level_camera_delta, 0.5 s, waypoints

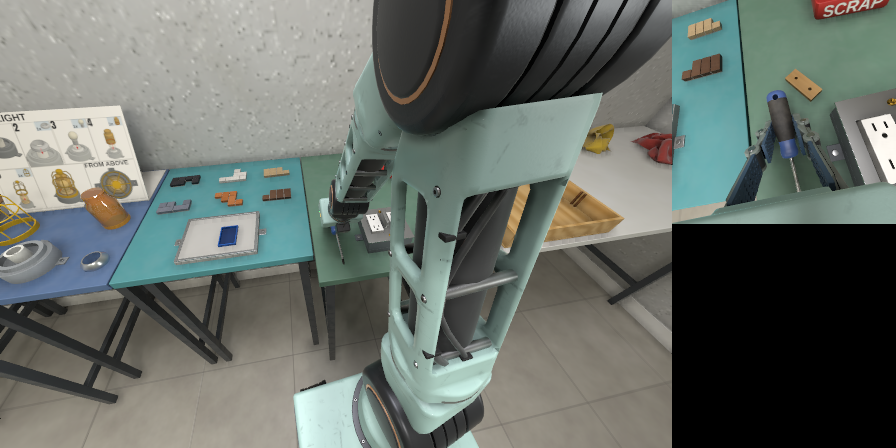R -7 515 515, -11 81 58, 98 0 20, 31. Base. Camera 549, 0 71 70, 100 0 0

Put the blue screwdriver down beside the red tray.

R504458596500501500470
